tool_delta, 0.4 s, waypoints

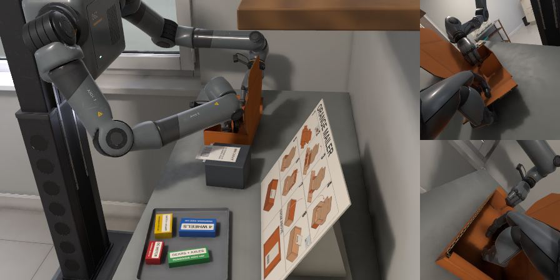R 29 758 1330, 9 99 -6, 26 3 97, 27, tips 16 25 123, 25 67 124, 6 69 125, -13 40 66. L 101 771 1560, -4 99 -13, 26 14 96, 1, tips 18 -34 105, 25 -58 101, 6 -44 72, -13 -40 64. Base. Camera 778, -3 50 86, 100 5 0

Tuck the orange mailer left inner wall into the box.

R500500511502500500510t500500500i502519502m500500500r500500500 L499503503500500500499t500500500i500497506m500500496r500500495 B500500500
